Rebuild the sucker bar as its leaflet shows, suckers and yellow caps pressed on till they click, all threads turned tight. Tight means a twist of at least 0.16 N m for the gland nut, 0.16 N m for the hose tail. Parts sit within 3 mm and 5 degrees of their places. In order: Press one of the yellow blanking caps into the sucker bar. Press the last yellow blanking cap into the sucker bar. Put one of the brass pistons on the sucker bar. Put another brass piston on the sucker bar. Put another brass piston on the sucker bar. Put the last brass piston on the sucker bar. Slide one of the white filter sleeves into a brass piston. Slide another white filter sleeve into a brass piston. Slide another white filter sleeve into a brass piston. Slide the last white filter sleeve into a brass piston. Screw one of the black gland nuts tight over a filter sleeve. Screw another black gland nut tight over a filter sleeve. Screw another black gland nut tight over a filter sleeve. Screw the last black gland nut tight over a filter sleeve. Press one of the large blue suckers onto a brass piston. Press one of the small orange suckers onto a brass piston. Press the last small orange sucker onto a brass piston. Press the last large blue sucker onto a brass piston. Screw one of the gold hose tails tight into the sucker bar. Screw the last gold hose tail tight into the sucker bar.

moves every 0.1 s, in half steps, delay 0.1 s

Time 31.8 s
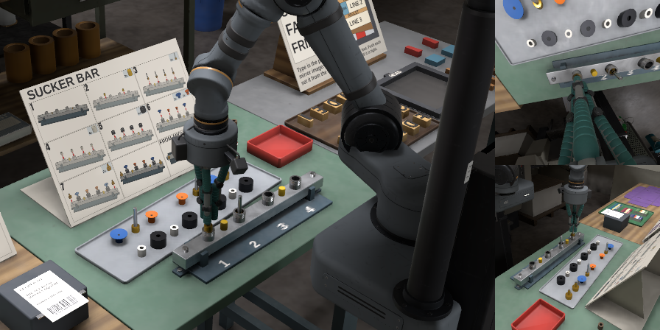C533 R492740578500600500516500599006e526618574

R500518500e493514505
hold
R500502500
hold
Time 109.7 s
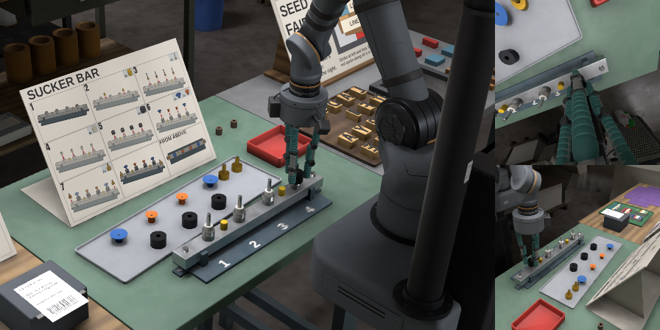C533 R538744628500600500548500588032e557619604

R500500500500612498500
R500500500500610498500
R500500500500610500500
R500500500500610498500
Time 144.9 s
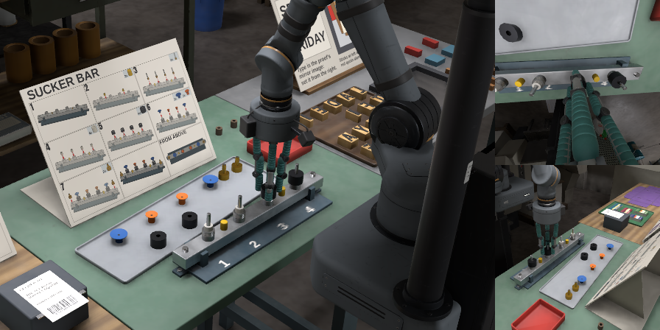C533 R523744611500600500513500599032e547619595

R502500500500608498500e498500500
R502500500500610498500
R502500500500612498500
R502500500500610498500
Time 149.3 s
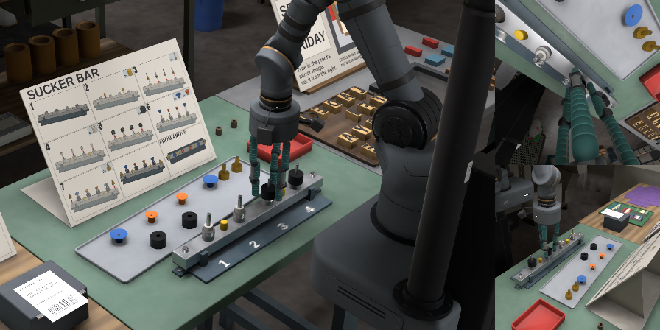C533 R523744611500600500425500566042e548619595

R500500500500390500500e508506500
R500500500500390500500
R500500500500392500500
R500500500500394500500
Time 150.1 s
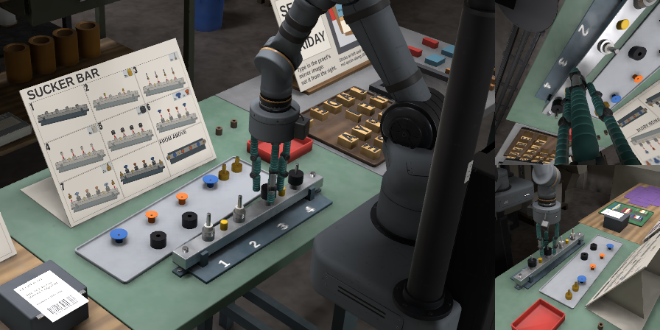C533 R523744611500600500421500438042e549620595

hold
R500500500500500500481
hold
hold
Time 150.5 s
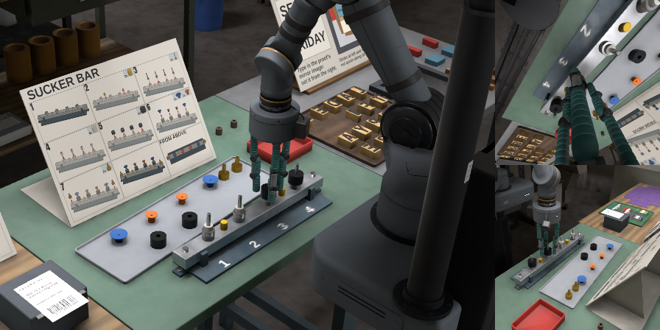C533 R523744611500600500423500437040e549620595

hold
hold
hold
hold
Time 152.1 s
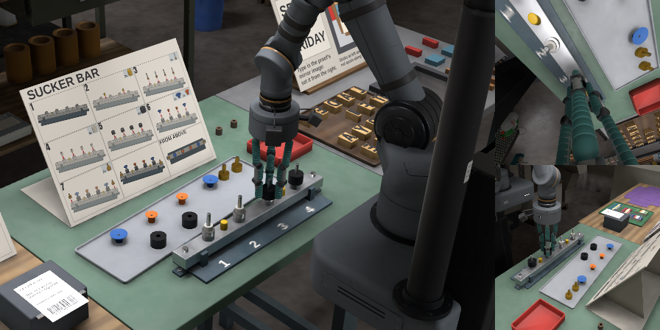C533 R523744611500600500421500561032e548619595

R502500500500610500500
R502500500500612498500
R502500500500610498500
R502500500500610500500
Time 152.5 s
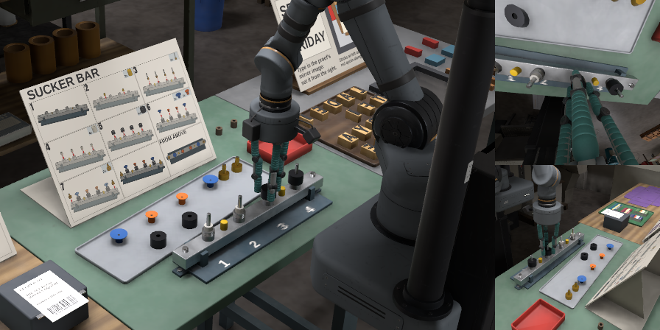C533 R523744611500600500492500600032e547619595

R502500500500610498500
R502500500500610498500
R502500500500610498500
R500500500500610498500
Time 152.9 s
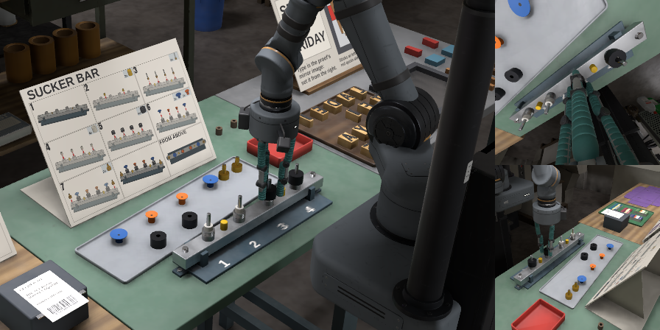C533 R523744611500600500567500574032e546619595

R500500500500610498500
R500500500500610498500e498500500
R500500500500610498500
R502500500500610498500
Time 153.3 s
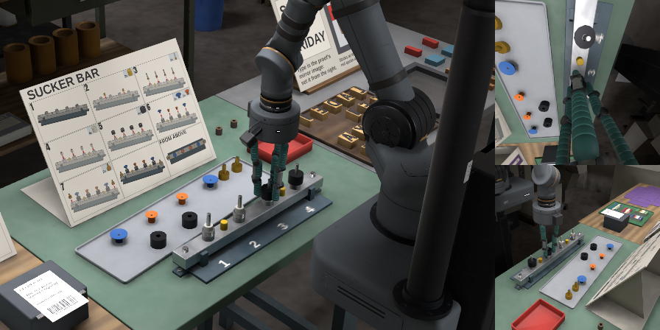C533 R523744611500600500599500511032e545618595

R500500500500610498500
R500500500500610498500
R500500500500610498500
R500500500500612498500
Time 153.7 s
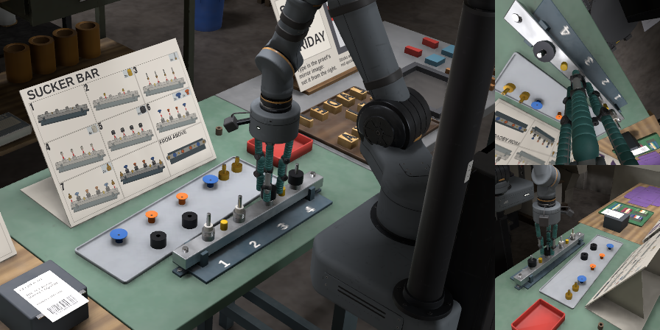C533 R523744611499600500576501435032e544618595

R500500500500610498500
R500500500500610498500
R500500500500606500500
R500500500498584500500
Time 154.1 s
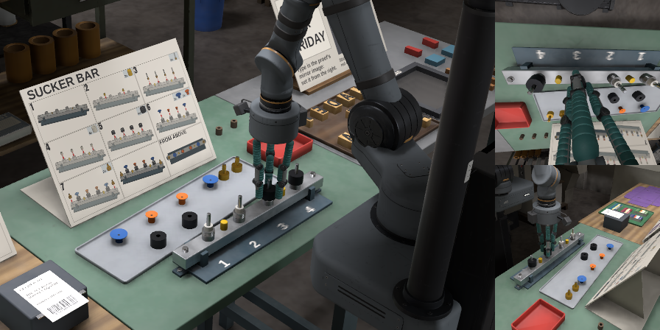C533 R523744611500600501493500400032e542617595

R500500500498558498510
R500500500500532500500
hold
R502500500
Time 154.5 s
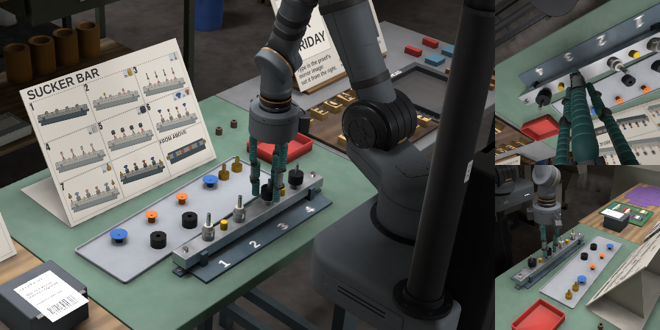C533 R523744611500600501457500410042e541617595

R502500500498494500500
R500500500498468500500
R498500500500436500500
R500500500500410500500
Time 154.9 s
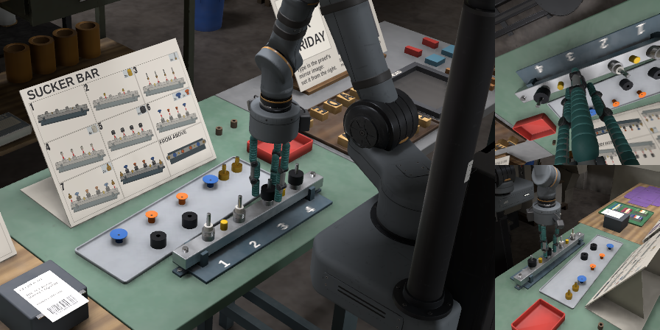C533 R523744611500600500472500404042e541617595

R500500500500396500500
R500500500500390500500
R500500500500390500500
R500500500500390500500
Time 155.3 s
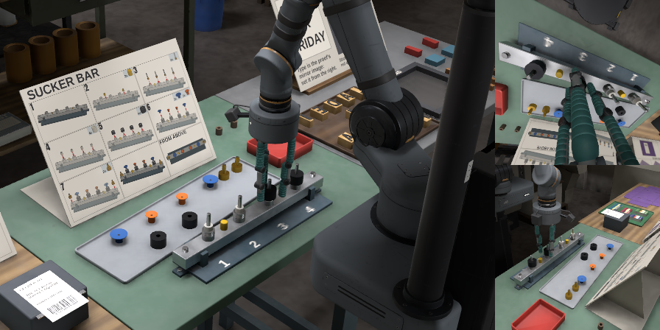C533 R523744611500600500548500412042e542617595

R500500500498390500500
R500500500498390500500e514508503
R500500500498390502500
R502500500498390502500
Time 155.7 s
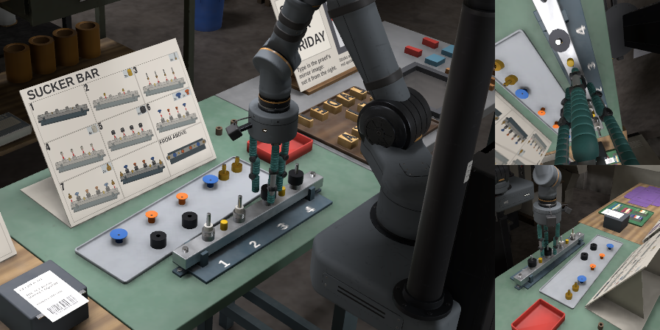C533 R523744611501600500594499465042e544618595

R500498500500390502500
R500500500500390500500
R500500500500390500500
R500500500498390500500
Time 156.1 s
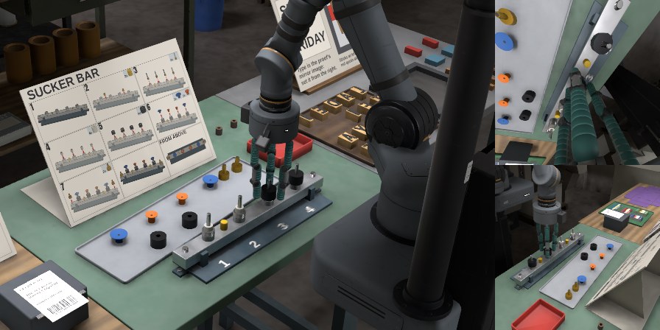C533 R523744611500600500584500554042e546618595

R500500500498390500500
R500500500500390500500
R500500500500390500500
R500500500500388500500
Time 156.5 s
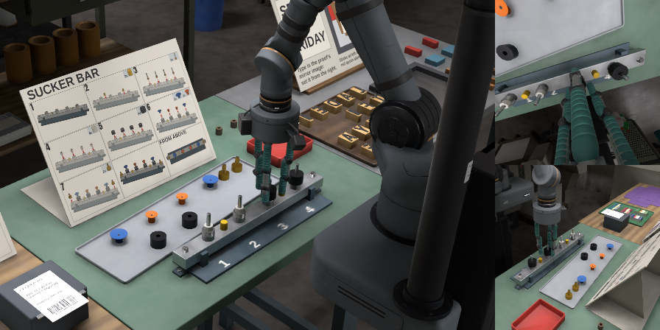C533 R523744611500600500518500598042e547619595

R500500500498390500500
R500500500498390500500
R500500500500390500500
R500500500500388500500
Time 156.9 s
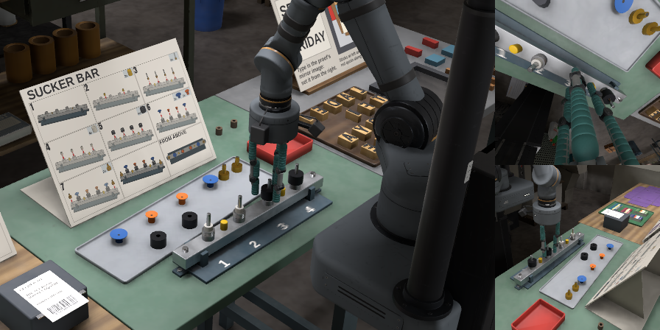C533 R523744611500600500439500580042e548619595

R500500500500390500500
R500500502500390500500
R500500502500390500500
R500500500498390500500
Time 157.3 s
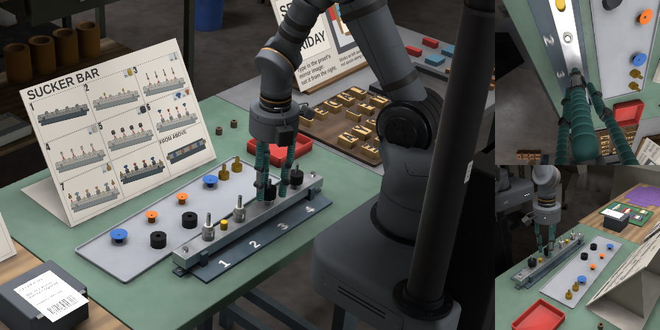C533 R523744611500600500400500509042e548620595

R500500500498394500500
R500500500500416500500
R500500500500440500500
R500500498500470500500
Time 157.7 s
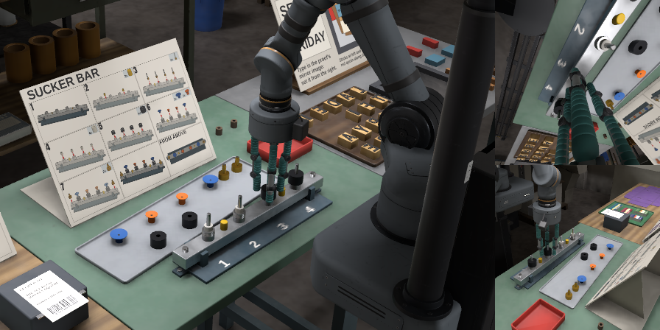C533 R523744612500600500418500443042e549620595

R500500500500490500500
hold
R500500500500502500481
hold
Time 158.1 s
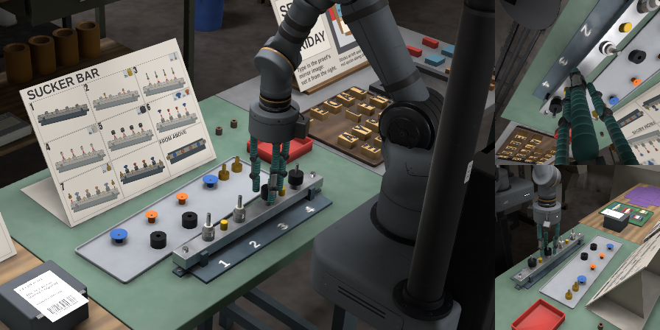C533 R523744611500600500423500436042e549620595

hold
hold
hold
hold
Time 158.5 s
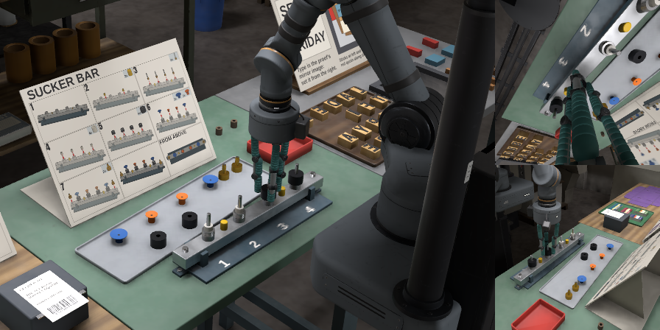C533 R523744611500600500423500437032e549620595

hold
hold
hold
hold
R500500500500530500500
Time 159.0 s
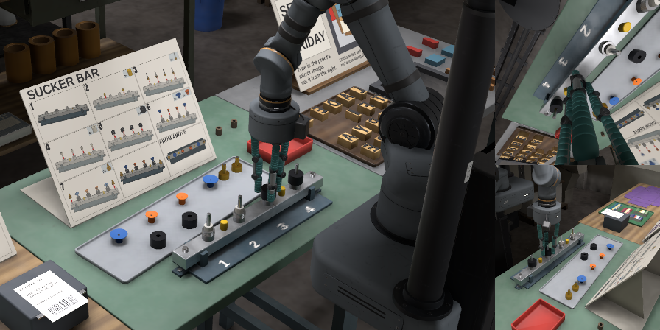C533 R523744611500600500423500437032e549620595

R500500500500566500500
R500500500500590500500e504502501
R500500500500602500500
R500500502502610500500
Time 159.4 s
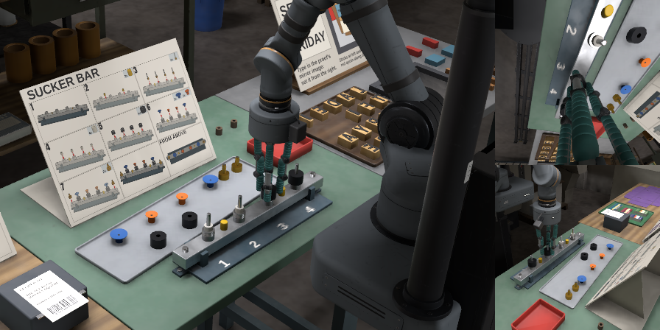C533 R523744611500600500404500473032e549620595

R500500502500610500500
R500500502500612500500
R500500502502610500500
R500500502502610500500
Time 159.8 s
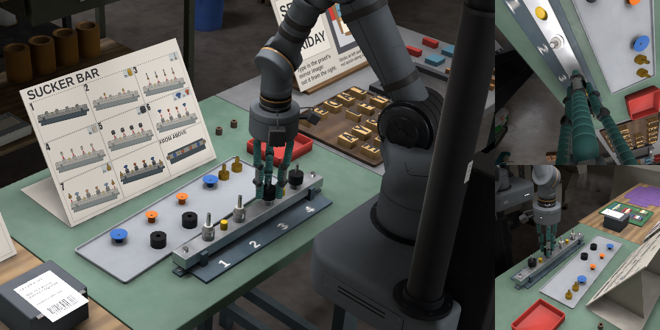C533 R523744611500600500415500552032e548620595

R500500502500610498500
R500500502500610498500
R502500502500612498500
R502500502500610498500
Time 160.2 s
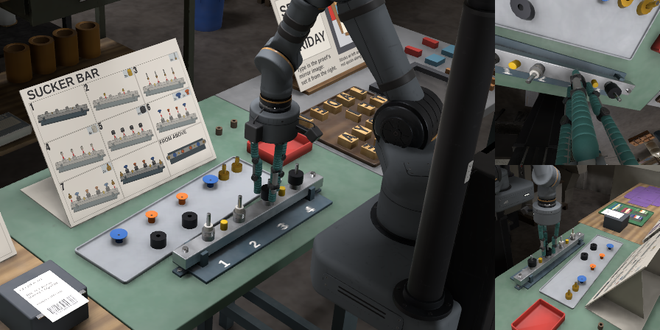C533 R523744611500600500480500598032e547619595

R502500502500610498500
R502500502500610498500
R502500500500610498500e500498498
R502500500500610498500
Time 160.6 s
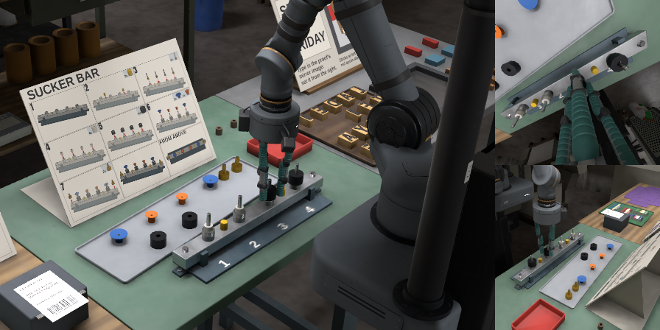C533 R523744611500600500550500586032e546619596

R502500500500610498500
R502500500500612498500
R502500500500612498500
R502500500500610498500
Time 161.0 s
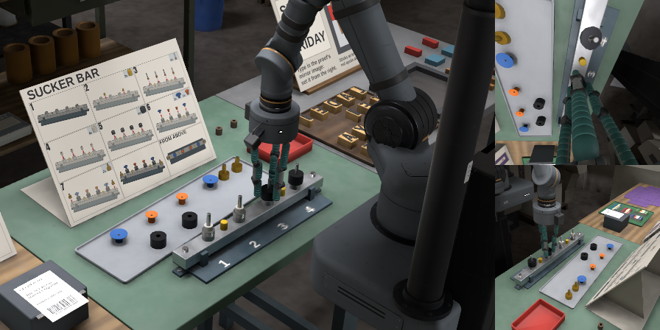C533 R523744611500600500599500512032e545618595

R502500500500610498500
R502500500500610498500
R502500500500612498500
R502500500500610498500
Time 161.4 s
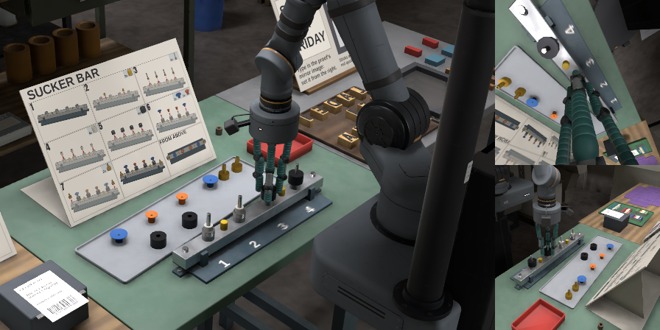C533 R523744611500600500576500435032e544618595

R500500500500610500500
R500500500500610500500
R500500500500606498500
R500500500500586498500
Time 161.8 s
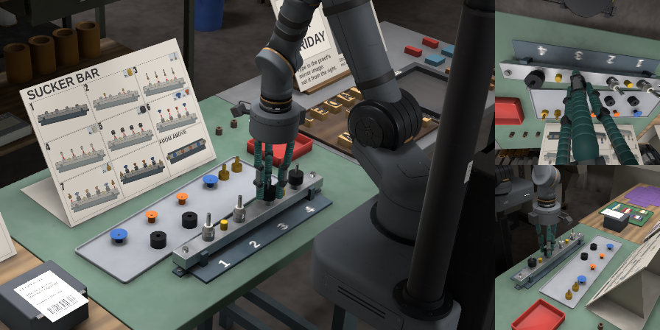C533 R523745611500600500504500400032e542617595

R500500500500560500510
R500500500500532500500
hold
R500500500
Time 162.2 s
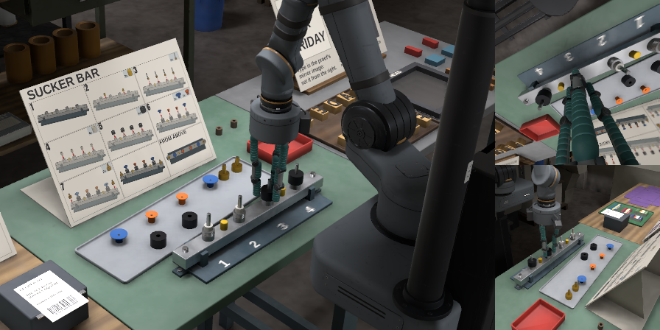C533 R523745611499600500458500409039e541617595

R500500500500494498500
R500500500500468500500
R500500500500438500500
R502500500500414500500e514504503
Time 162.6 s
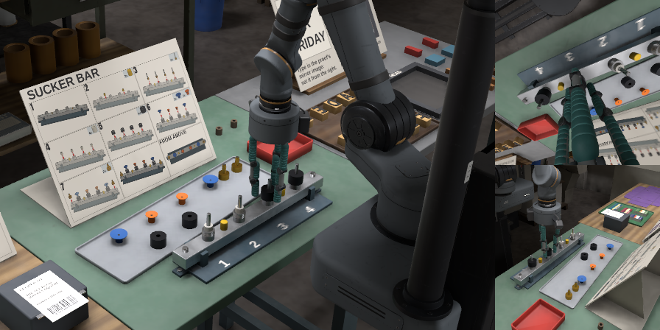C533 R523745611500600500466500406042e540617595

R500500500498398500500
R500500500498394500500
R500500500498392500500
R500500500500394502500
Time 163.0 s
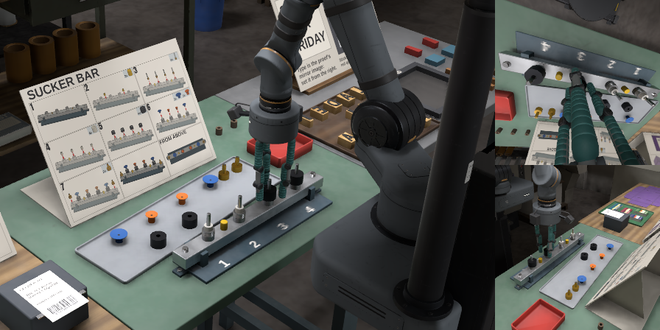C533 R523744611500600500527500404042e542618595

R500500500500394502500
R500500500500394500500
R500500500498392500500
R500500500498392500500
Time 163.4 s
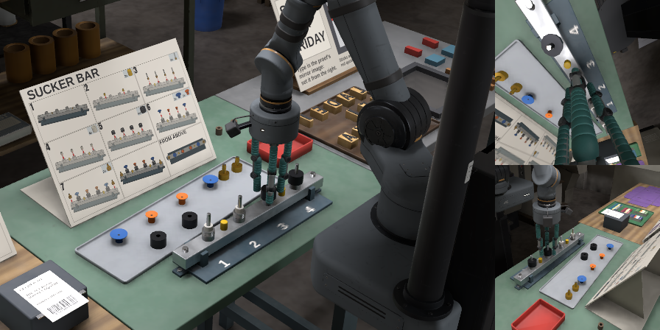C533 R523745611500600501592500461042e544618595

R500500500500392500500
R500500502500392500500
R500500500498394500500
R500500500498394500500
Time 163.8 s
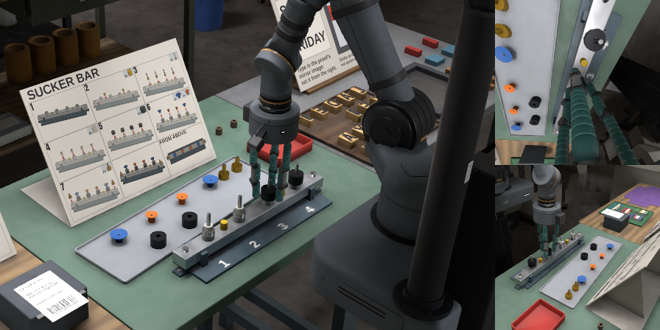C533 R523745611500600501592499540042e545618595

R500500500498394500500
R500500500500394500500
R500500500500392502500
R500500500498392500500
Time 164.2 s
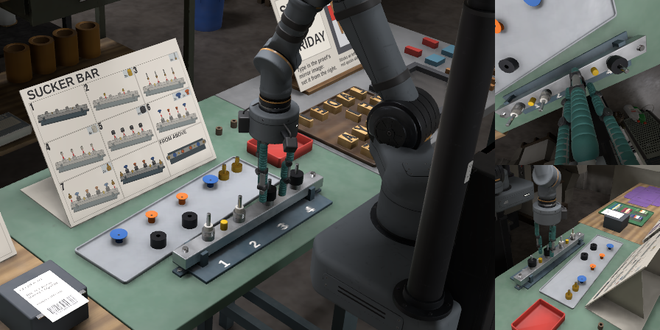C533 R523745611500600500536499593042e546619595

R500500500498392500500
R500500500500392500500
R500500500500394500500
R500500500500394500500e508506500
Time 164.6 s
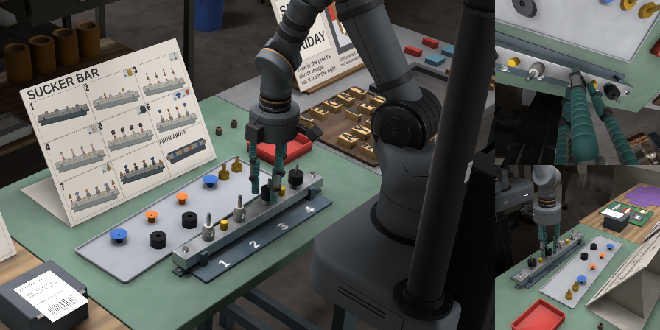C533 R523745611500600500457500590042e547619595

R500500500500392500500
R502500500498392500500
R500500500498394500500
R498500500500394500500
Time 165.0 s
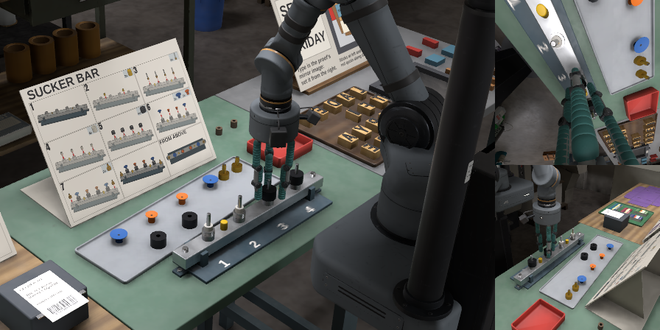C533 R523744611500600500405500531042e548620595

R500500500500396500500
R500500500500416500500
R500500500500442500500
R500500500500470500500
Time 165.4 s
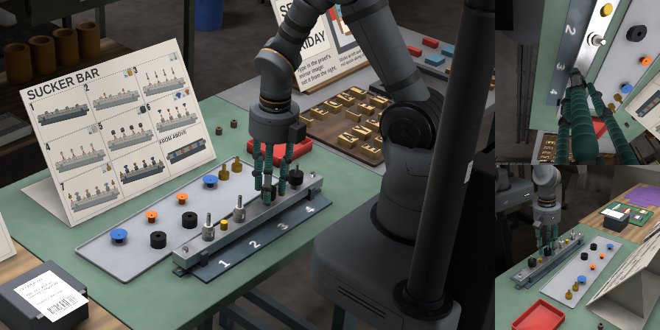C533 R523745611500600500408500460042e549620595

hold
hold
R500500500500502500481
hold
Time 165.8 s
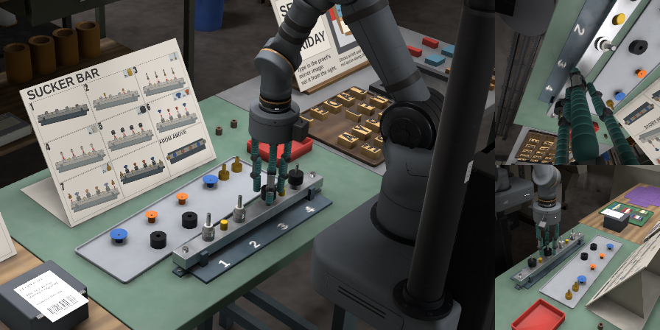C533 R523745611500600500414500448042e549620595

hold
hold
hold
hold
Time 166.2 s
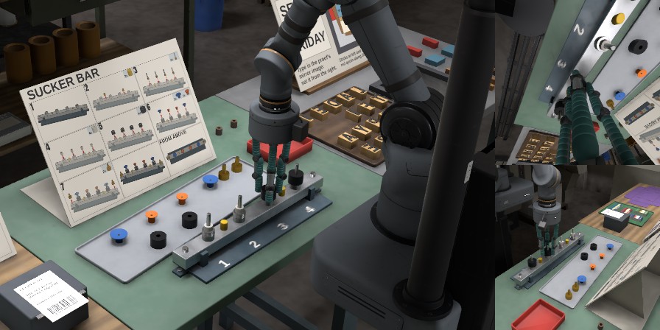C533 R523745611500600500414500449033e549620595

hold
hold
hold
hold
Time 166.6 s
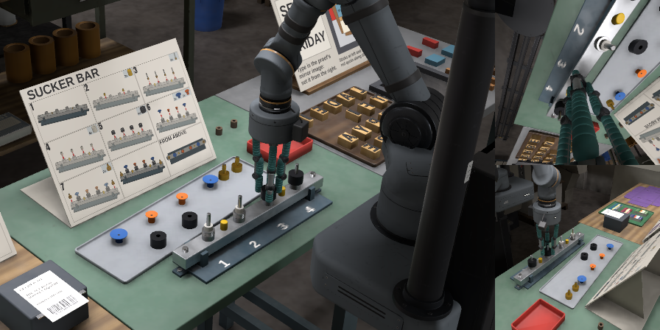C533 R523745611500600500414500449032e549620595

R500500500500528500500
R500500500500558500500
R500500500500580500500
R500500500500592500500
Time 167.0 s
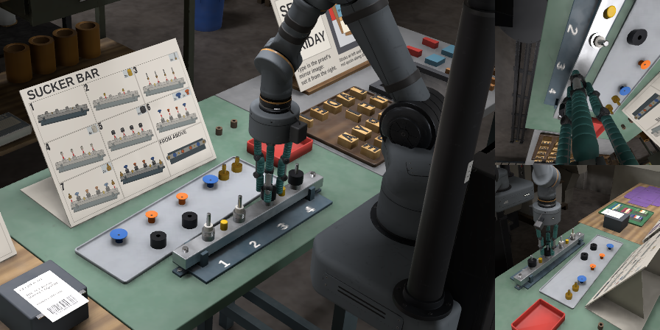C533 R523745611500600500408500461032e549620595

R500500500500596500500
R500500502500596500500
R500500502500598500500
R500500502500598500500e504502501
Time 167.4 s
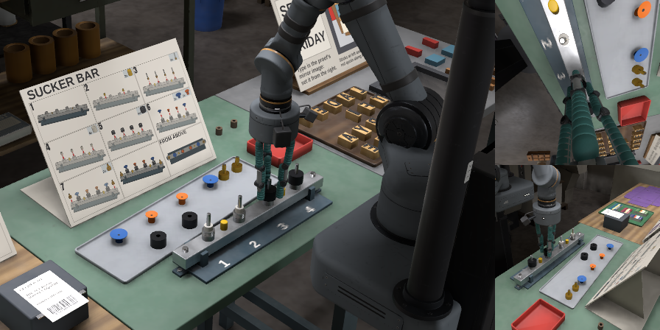C533 R523745611500600500407500536032e548620595

R500500502500598500500
R500500502500596500500
R500500502500598498500
R500500502500598498500
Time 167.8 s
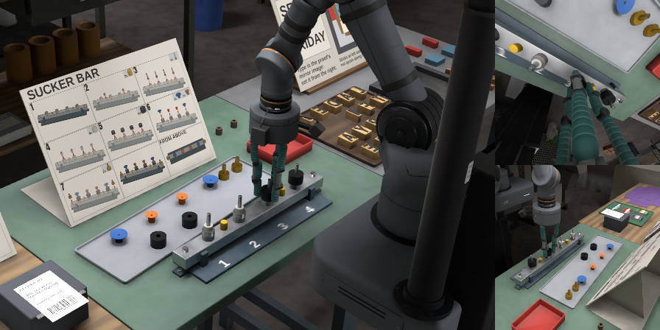C533 R523745611500600500455500589032e548620595

R500500502500598498500
R502500502500596498500
R502500502500578498500
R502500500500558500500
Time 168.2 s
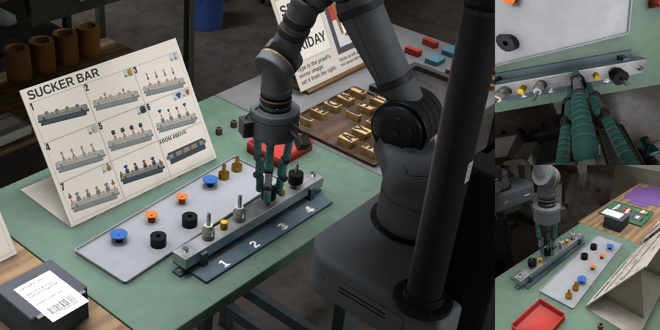C533 R523745611500600500515500599032e547619595

R502500500500538500500
hold
R502500500500508500500
hold
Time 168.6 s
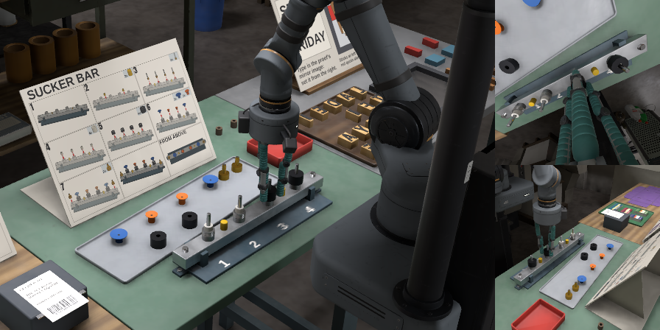C533 R523745611500600500547500588032e546619595

hold
R502500500500502500510
hold
hold
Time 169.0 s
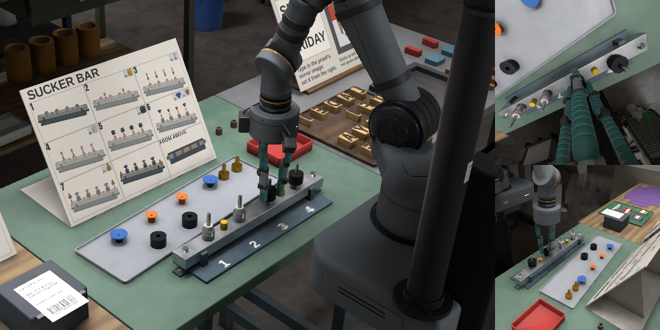C533 R523745611500600500548500588034e546619595

hold
hold
hold
hold
